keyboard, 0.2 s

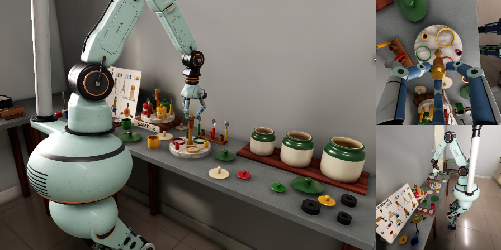R 24 395 1141, 0 100 0, -100 0 -8, 37, tips 0 -26 146, 23 13 146, -23 13 146. Base. Camera 1322, 1 36 93, 100 -2 0

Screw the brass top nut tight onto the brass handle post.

-
